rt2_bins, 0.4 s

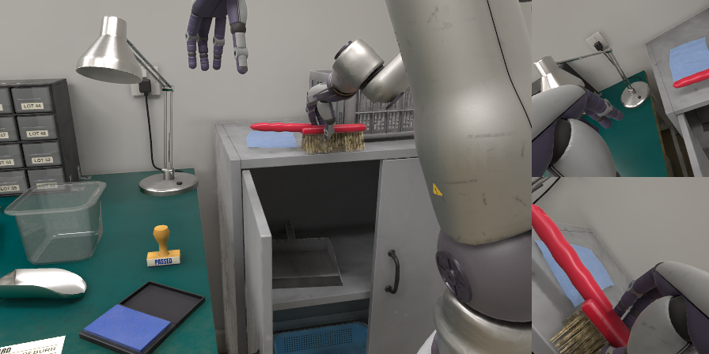R 635 -64 954, 30 -30 -91, 93 -12 35, 31, tips 17 27 136, 25 75 138, 6 74 138, -14 72 134. L 517 241 1121, 0 0 -100, -100 0 0, 106, tips 17 12 136, 28 -115 137, 6 -116 138, -18 -116 134. Camera -154 553 1157, 82 -48 -31, -51 -86 -1

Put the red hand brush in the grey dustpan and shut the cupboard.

0 105 135 146 127 129 123 219 128 132 126 128 124 127 128 124 127 129 123 126 128 128 128 128 128 128 0 128 128 128 128 128 128 128 128 128 128 128 128
